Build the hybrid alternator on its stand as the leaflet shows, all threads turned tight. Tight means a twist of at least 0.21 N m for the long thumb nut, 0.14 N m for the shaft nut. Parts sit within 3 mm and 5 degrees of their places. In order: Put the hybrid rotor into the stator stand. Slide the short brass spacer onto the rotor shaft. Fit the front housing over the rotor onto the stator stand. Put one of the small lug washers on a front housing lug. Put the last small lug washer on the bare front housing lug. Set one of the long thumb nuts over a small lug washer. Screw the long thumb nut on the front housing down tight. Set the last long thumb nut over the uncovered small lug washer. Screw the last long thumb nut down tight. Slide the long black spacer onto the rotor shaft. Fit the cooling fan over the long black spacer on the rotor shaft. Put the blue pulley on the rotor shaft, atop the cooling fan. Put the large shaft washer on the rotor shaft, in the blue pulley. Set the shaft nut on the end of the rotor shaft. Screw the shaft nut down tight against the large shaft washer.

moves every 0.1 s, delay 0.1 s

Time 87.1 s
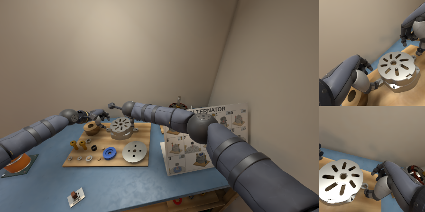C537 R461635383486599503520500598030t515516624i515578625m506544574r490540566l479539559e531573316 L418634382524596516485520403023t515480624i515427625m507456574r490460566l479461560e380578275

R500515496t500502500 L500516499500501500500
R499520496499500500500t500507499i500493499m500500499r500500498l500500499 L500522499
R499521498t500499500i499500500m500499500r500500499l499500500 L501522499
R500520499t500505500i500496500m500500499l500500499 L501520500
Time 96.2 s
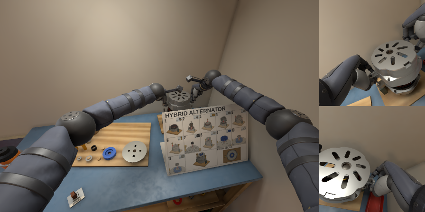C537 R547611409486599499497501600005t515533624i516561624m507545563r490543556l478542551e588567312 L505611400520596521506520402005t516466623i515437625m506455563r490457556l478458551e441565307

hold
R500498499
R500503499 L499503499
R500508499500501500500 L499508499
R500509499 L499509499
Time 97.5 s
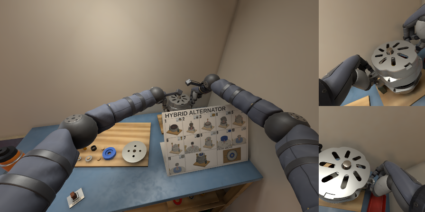C537 R547616409486599499498501600005t515533624i516561624m507545563r490543556l478542551e588569312 L505616400520596521507520402005t516467624i516438625m506455563r490457556l478458551e442568306

R500504501 L499504500
hold
L499500499
hold
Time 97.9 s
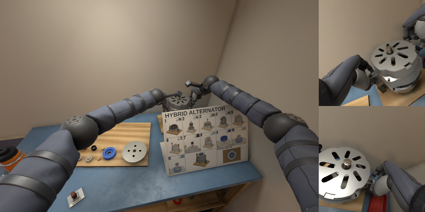C537 R546618409486599499498501600006t515532624i516561625m507545563r490543556l478542551e588570312 L505617400520596520507520402005t516467624i516438625m506455563r490457556l478458551e442569306

hold
R499502499e499499501 L499503498
R499508499e499499501 L499509498
R500511500 L499512499
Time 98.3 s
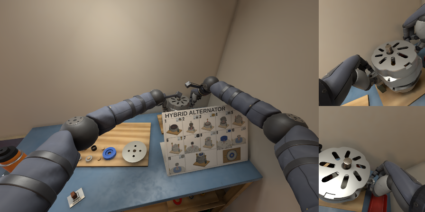C537 R546619409486599499498501600005t515533624i516561625m507545563r490543556l478542551e588570312 L505619400520596521507520402005t516467624i516438625m506455563r490457556l478458551e442570306

R500510500 L499512499
R499508499 L499509498
R499505499 L499506498
R499504499 L499505499
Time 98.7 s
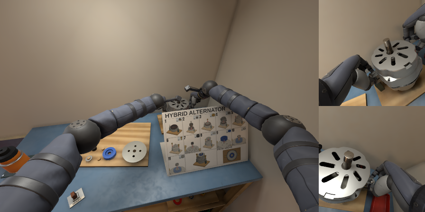C537 R546624409486599499498501600005t515532624i516561625m507545563r490543556l478542551e587572312 L505624400520596520507520402005t516467624i516438625m506455563r490457556l478458551e443573306

R499503500 L499504499
R500501500
hold
hold
R499501500500500499500t506519493i503483494 L499502499500500500500t500483494i504520492
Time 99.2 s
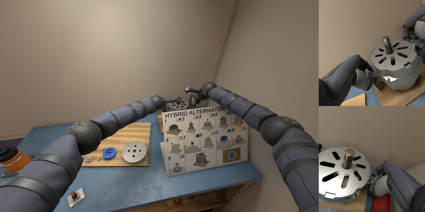C537 R547626409486599499498501600005t515533624i516561625m507545563r490543556l478542551e587573312 L505625400520596521507520402005t516467623i516438625m506455563r490457556l478458551e444574306

Rt500501500i500499500 Lt500500501i500501500
Rt500499500i500501500 Lt500501500i500499500
R500501500t501497500i500502500 Lt499503500i498498500
Rt501497500i500503500 Lt499503499i499497499
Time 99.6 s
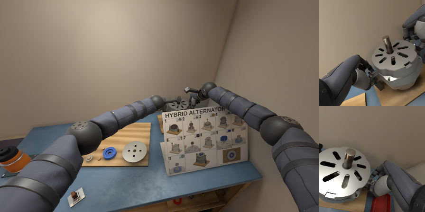C537 R547626410487599499497501600008t514531624i515563625m507545563r490543556l478542551e587573313 L505626401520596521507520402008t516468624i516435625m506455563r490457556l478458551e444574306

Rt501491500i500508500m500500502r500499502l500499501 Lt499509500i500493500m500500502r500501502l500501501
Rt501491500i500509500m500499506r500498505l501498505 Lt499509500i500493500m500499504r500500504l501502505
Rt500494500i499505500r500499504l500499503 Lt500506501i500497501m500501506r500501505l500501503
Rt500499500m500500506r500498506l501498506 Lm500500506r500501503l501502505
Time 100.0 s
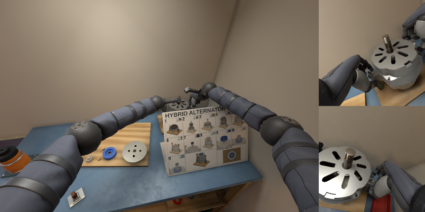C537 R547626409487599499498501600019t515523624i516570625m507544565r490542558l478541553e587573312 L505626400520596521507520402018t515476624i515429625m506455565r490458558l478459552e444574306

Rm499500506r500499505 Li500501500m500500505r500503504l501501504
Lm500500502r500502504
Rm500500502r500500502l500500502 Lm500500502
Rm500500502r500500502 Lm500500502r500500502l500500502
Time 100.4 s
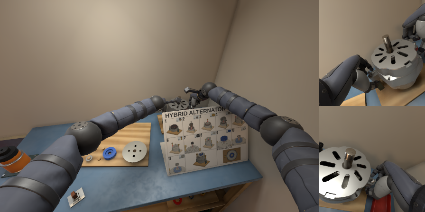C537 R547626409487599499498501600020t515522624i515571625m506543573r490541564l479539558e587573312 L505626400520596521507520402021t515478625i515429625m506455571r490460563l479461558e444574306

Lr500500502
R500496500 L500496500m500500502
R500489500 L500489500
R500481500 L500481499m500501501e495488502
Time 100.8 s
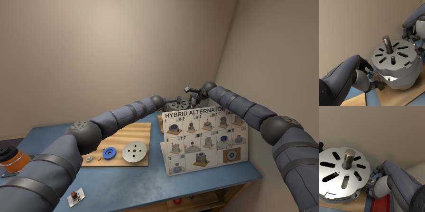C537 R547625409487599499498501600020t515522624i515571625m506543574r490541566l478539559e587572312 L505625400520596521507520402021t515478625i515429625m506456573r490460566l478461560e444574306

R499475499 L500475499m500501501e496485503
R499470499 L500471499e495483502
R500469499 L500469500
R500470500 L500470500
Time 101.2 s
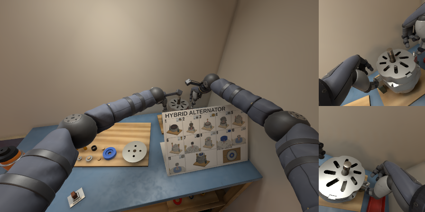C537 R547613409487599499498501600020t515522624i515571625m506543574r490541566l478539559e588568313 L505613400520596521507520402020t515478625i515429625m506457574r490460566l478461560e442568307

R499470500 L500470500
R498469500 L499472499
R496469500 L497475498
R489468499502500500500 L490485493
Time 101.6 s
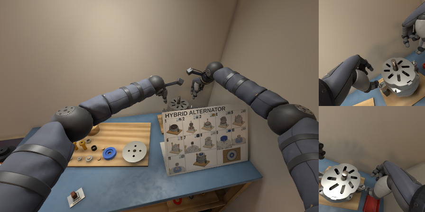C537 R546600409487599499498501600020t515522624i515571625m506543574r490541566l478539559e588562313 L505601400520596521507520402020t515478625i515429625m506457574r490460566l478461560e440561307

R477465498505500500500e496484503 L478500486500498500500
R468464494507501500500e496483503 L466510480499497500500
R464465490508501499500e498486501 L459513475499497499500e450503492
R466470488508500499500e498489500 L456512473499496500500
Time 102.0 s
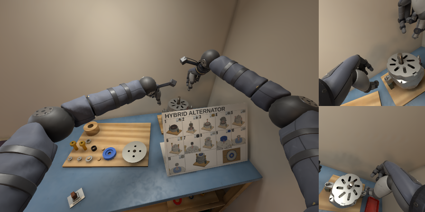C537 R536585408487599507499493600020t515522624i515571625m506543574r490541566l478539559e586556314 L494601393520596521510519402020t515478625i515429625m506457574r490460566l478461560e428561306

R468473486508500500500 L457510473498495500500
R470478485508500500500 L458509472498495500500
R471480484508500500500 L457509472498494500500
R471483483507500500500 L456509473498494500500e462502479
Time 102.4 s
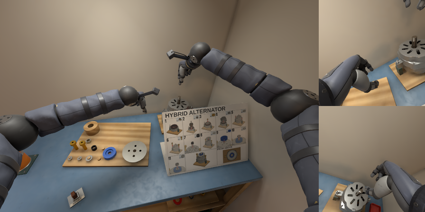C537 R522573402488597520499480598020t515522624i515571625m506543574r490541566l478539559e585551314 L475605380518596521517518403020t515478625i515429625m506457574r490460566l478461560e407562299

R472484483507500499500 L456508473498493500500e465499478
R473485482507500499500 L456507472498493500500e465499475
R474487481506499500500 L457508472498493500500
R475488481506499500500 L457506473498492501500
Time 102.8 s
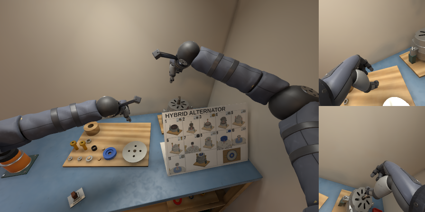C537 R510566394488595530498469595020t515522624i515571625m506543574r490541566l478539559e583549315 L455609368516596521528516405020t515478625i515429625m506457574r490460566l478461560e390563288

R475489481506500499500 L457506473497491501500
R476491481505500499500e489493503 L457507473497490500500
R476492480505499499500e488492503 L457507473497490500500
R476494480505499499500e488495503 L457506472497489500500
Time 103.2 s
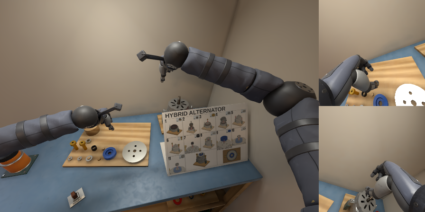C537 R499561386489592539497461592020t515522624i515571625m506543574r490541566l478539559e579547316 L436612355513597520541513410020t515478625i515429625m506457574r490460566l478461560e377564275

R477495479505499499500e487495503 L457506472497489500500
R478496479504500499500e487496503 L457506473497488500500
R478497478504499499500e486496503 L457506473497487501500
R479499478504499499500e485497503 L457506473497487501500
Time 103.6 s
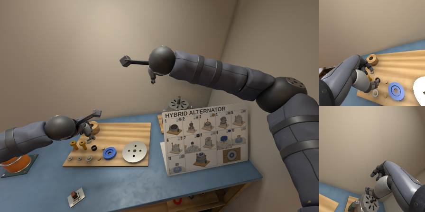C537 R488559377490589545496454589020t515522624i515571625m506543574r490541566l478539559e574544317 L417615343510598518557509418020t515478625i515429625m506457574r490460566l478461560e368563260

R480501478504499499500e485495502 L457505473497486500500
R480502477504499499500e486496502 L457505473496485500500
R481504476503500499500 L457505473496484500500
R483507476503500498500 L458505473496483500500
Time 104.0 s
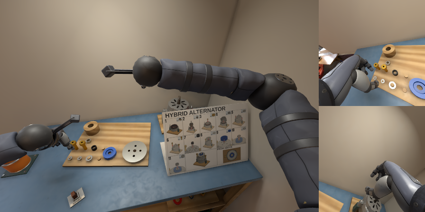C537 R479559367490586551494449586020t515522624i515571625m506543574r490541566l478539559e567543318 L397617330506599515573505432020t515478625i515429625m506457574r490460566l478461560e363562245

R484510476503499498500 L459505474496482501500
R487512477503499499500 L461505476496482501500
R489515477502499499500 L464505478496482500500
R492519478502499498500 L468504480496482500500
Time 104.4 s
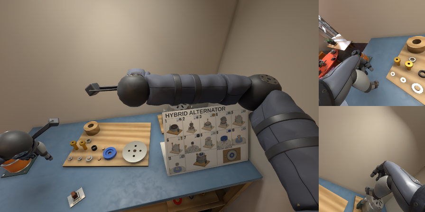C537 R473564356492583555492445583020t515522624i515571625m506543574r490541566l478539559e561544319 L379620318503599510589502455020t515478625i515429625m506457574r490460566l478461560e361561233

R495523478e492507502 L471503482496483501500
R498522482501500499500e492506501 L477503486497486501500
R500517488501500499500 L486502492498491500500
R501511493 L494501496499495500500
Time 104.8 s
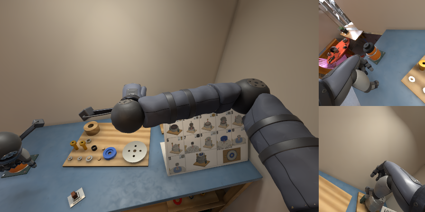C537 R471573348493582557491443582020t515522624i515571625m506543574r490541566l478539559e556547320 L368621311501600506597501476020t515478625i515429625m506457574r490460566l478461560e360560229

hold
hold
hold
L500500500
hold
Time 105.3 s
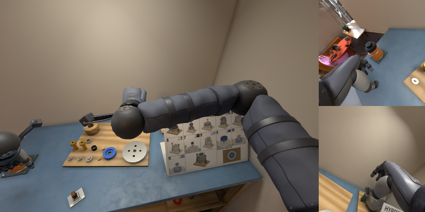C537 R471575346493582557490443582020t515522624i515571625m506543574r490541566l478539559e556548320 L367621310500600505598501479020t515478625i515429625m506457574r490460566l478461560e360560229

hold
R501500500 L500500500
hold
L500500500
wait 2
Lt500501500i500498500
Lt499508501i499490501
Lt499520501i499478501
Lt500529499i500472499
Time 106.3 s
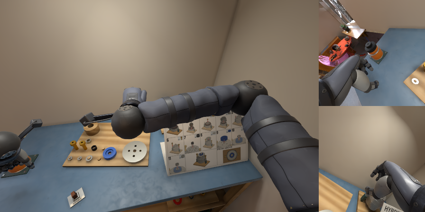C537 R472575346493582557490443582020t515522624i515571625m506543574r490541566l478539559e556548320 L367622310500600505598501479023t515479625i515426626m506457574r490460566l478461560e360560229

L500500500t501527497i501476497
Li501486497
Lt500508498
hold
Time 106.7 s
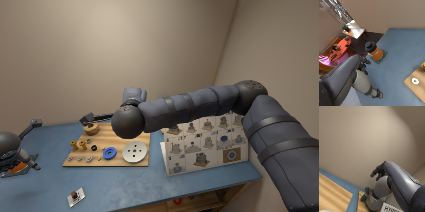C537 R472575346493582557490443582020t515522624i515571625m506543574r490541566l478539559e556548320 L367622310500600505598501479068t515510623i515396624m506457574r490460566l478461560e360560229

hold
B500500495
B500500483
B500500466
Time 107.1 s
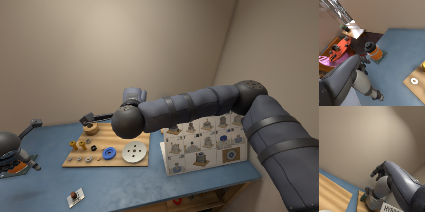C537 R472575346493582557490443582020t515522624i515571625m506543574r490541566l478539559e555548321 L367622311501600506598501479072t515513623i515394624m506457574r490460566l478461560e360560228

R503500501 L502499502 B500500451
L503499502 B500500441
B500500436
L501500500 B500500436
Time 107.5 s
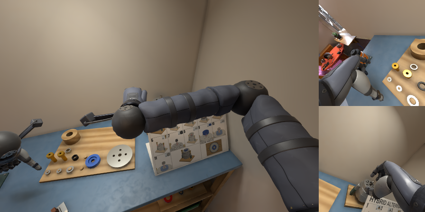C537 R472575347493582557490443582020t515522624i515571625m506543574r490541566l478539559e553548321 L367622311501600505598501479072t515513623i515394624m506457574r490460566l478461560e360560225

R500499499501500500500 B500500441
B500500452
B500500467
R499500499 B500500485
